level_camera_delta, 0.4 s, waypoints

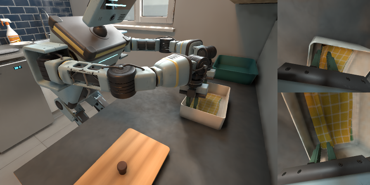R 247 394 520, 7 100 -4, 84 -8 -54, 20. L 366 398 701, 7 100 -5, 83 -8 -56, 20. Base. Camera 436, 0 51 86, 100 1 0

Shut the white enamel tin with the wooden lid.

R497436500502500502500 L498440502503499502500
